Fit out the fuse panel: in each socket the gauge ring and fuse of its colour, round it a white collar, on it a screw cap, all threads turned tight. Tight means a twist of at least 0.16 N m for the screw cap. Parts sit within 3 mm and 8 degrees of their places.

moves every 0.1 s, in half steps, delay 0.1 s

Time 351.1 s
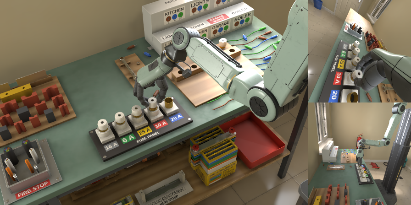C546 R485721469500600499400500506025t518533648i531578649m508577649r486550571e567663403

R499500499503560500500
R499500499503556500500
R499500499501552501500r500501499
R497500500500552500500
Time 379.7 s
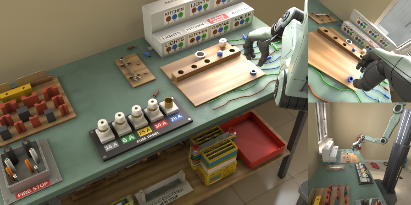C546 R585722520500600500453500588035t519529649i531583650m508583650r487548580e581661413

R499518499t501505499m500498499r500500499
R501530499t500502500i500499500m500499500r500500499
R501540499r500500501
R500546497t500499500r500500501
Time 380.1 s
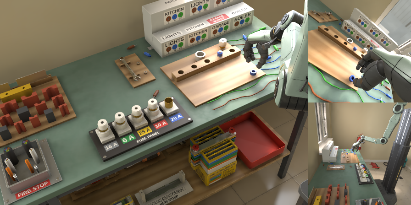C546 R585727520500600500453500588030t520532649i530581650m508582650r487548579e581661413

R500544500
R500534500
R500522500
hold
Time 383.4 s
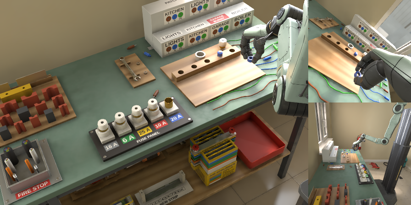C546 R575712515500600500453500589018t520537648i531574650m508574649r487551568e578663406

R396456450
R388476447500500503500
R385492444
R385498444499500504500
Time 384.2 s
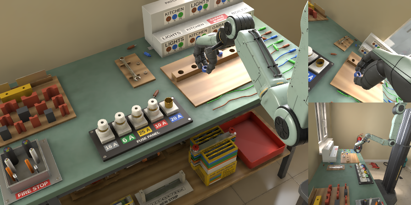C546 R527706491498600500454499589018t520537648i531574650m508574649r487551568e577663387

R396506450502500504500
R398512451
R411526458
R430546467499500504500
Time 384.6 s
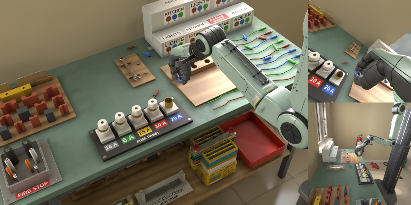C546 R506709480497600501454498589018t520537648i531574650m508574649r487551568e579663388

R453556478
R474556487
R489542495
R496524499
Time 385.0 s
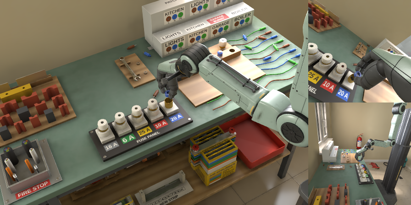C546 R499720476496600500454498589018t520537648i531574650m508574649r487551568e578663389

R500510500
hold
hold
R500500500
hold
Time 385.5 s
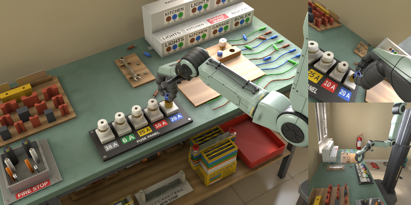C546 R499721476495600500454498589018t520537648i531574650m508574649r487551568e578663389

hold
R500504500
R501508501
R501512501
R501516501
R500514500
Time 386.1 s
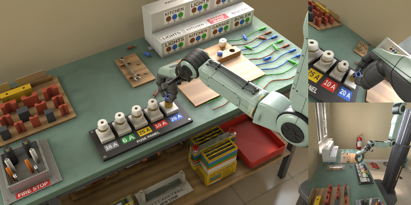C546 R499723476495600500454498589018t520537648i531574650m508574649r487551568e578663389

R500508500
hold
R500502500
hold
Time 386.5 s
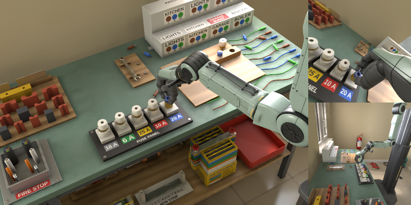C546 R499725476495600500454497589017t520537648i531574650m508574649r487551568e578663389

Rt500509498i499495498m500497499
hold
hold
Rt501505499i500498500m500498500
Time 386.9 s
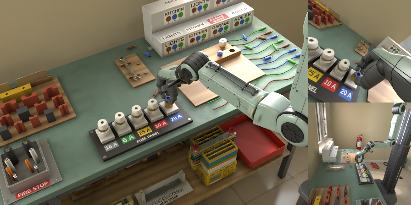C546 R499725476495600500454497589018t519537648i530574649m508574649r487551568e578663389

Rt501500500i500500501m500499500
Ri500501500m500501500
Rt500500499
R500500500500502500500t500500499i500501500m500502500
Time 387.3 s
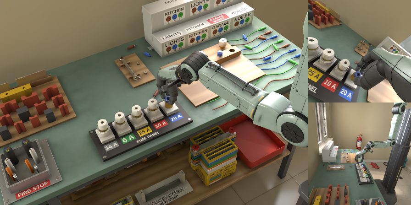C546 R499725476495600500454497589020t520535649i531575650m508574649r487551568e578663389

Rt500499500i500502500m500502500
R499494501t500497500i500504500m500505500
R500484503500498500500
R506464508i500503500r500498505
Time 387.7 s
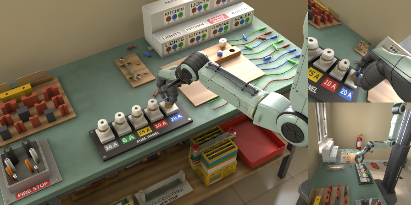C546 R499724476495600501455497589025t520533648i531578650m508578649r487551568e578663389

R515444516i500502500m500502501r500499506
R531432534499500499500t500499501r500499506
R544434552r500499506
R559454572r500499506
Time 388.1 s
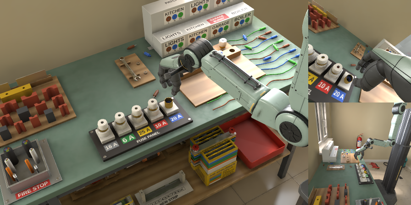C546 R504711482495600500454498589030t520532649i531580650m508581650r487550574e576664390

R574474585500500497500r500499504
R580488594
R581496595500500497500r500500501
R582500593501500496500
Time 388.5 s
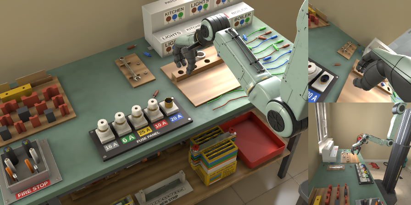C546 R519706501496600500454499589030t519531649i531580650m508581650r487548579e572663400

R583500596501500496500
R583500596
R581500595500500497500
R578506589
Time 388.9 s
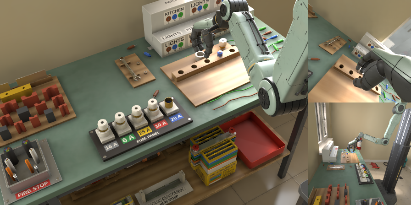C546 R537706523498600499454500589030t519531649i531580650m508581650r487549580e571660417

R572516584503500497500
R559534569503500497500
R544548549
R526554530
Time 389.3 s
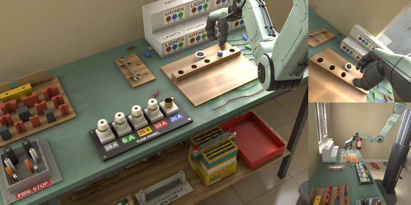C546 R552712540499600499453500588030t519531649i531580650m508581650r487549580e574656431

R513552515
R503538506
R499520499
R497506497501500499500
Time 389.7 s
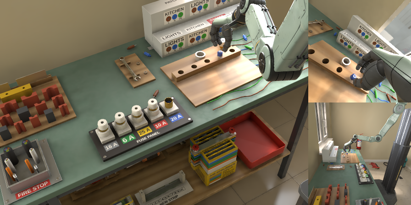C546 R555721544500600500453500588030t519531649i531580650m508581650r487549580e575655434

hold
hold
hold
hold
R500508500t500503500i500499500m500499500
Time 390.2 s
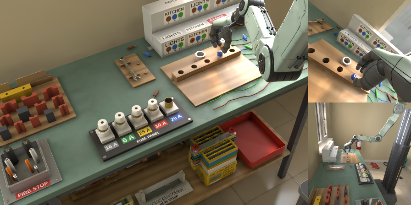C546 R555722544500600500453500588030t519531649i531580650m508581650r487549580e574655434

R500516500t500507498i500497499m500497499r500500498
R497524500t500501500i500499500m500499500r500499500
R497530500
R500526500r500500501
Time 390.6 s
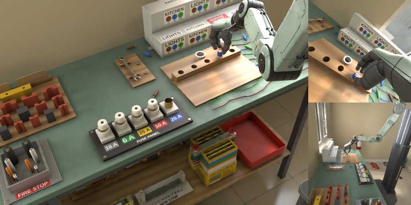C546 R554726544500600500453500588025t520535648i531579650m508579650r487548579e574654435

R500516500t500499500
R500508500
hold
hold
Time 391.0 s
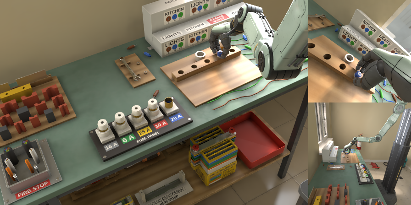C546 R554729544500600500453500588027t519533649i531579650m508579650r487548580e574654435

Rt500502500i500499500m500498500
Rt500505500i500495500m500495500
Rm500495500
Rt500504500i500495500m500495500
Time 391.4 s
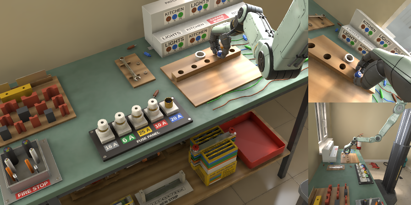C546 R554729544500600500453500588019t520537649i531575650m508575650r487548580e574654435

Rt500504500i500495500m500495500
Rt500499500i500495500m500495500
Rt500501500i500499500m500499500
Rt500506498i500499499m500499499r500500499
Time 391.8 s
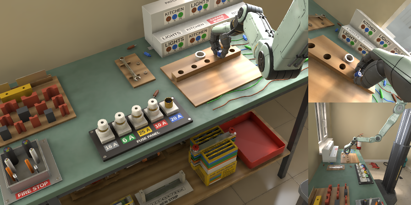C546 R554729544500600500453500588016t519536649i531571650m508571650r487548580e574654435

Rt501512497i499498499m500498498r500500496
Rt501512497i499496499m500496498
R500498500m499495498r500500496
R500490500i499494498m499494498r500500497
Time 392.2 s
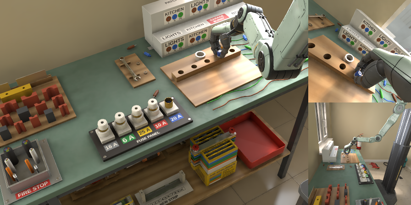C546 R554729544500600500453500588014t520540648i531573650m508573650r487548576e574654435

R500482500r500500497
R500468500r500501497
R500456500
R500462500r500501497
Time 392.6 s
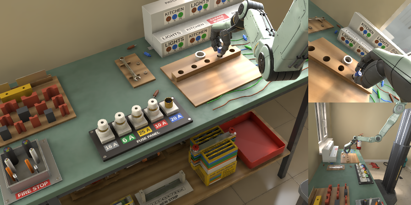C546 R554722544500600500453500588013t520539649i531572650m508572650r487549572e574655434

R500476500
R500490500r500501497
hold
R500500500
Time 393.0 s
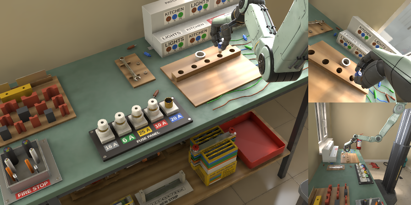C546 R554719544500600500453500588013t520539649i531572650m508572650r487551568e574655433

Rr500501499
R500498500
R499494499
R496484496
R488466486
R479446475
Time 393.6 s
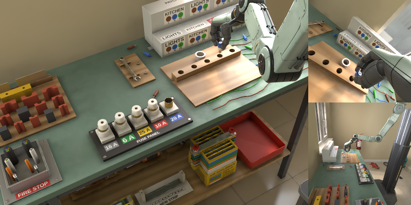C546 R554717543500600500453500588013t520539649i531572650m508572650r487551568e574656432

R463434457
R448432441
R434446424
R424466415
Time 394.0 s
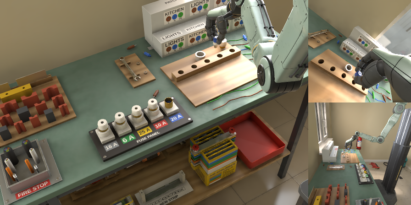C546 R545703532500600501454499589013t520539649i531572650m508572650r487551567e572659421

R421484409
R419496408
R419502405
R419502405
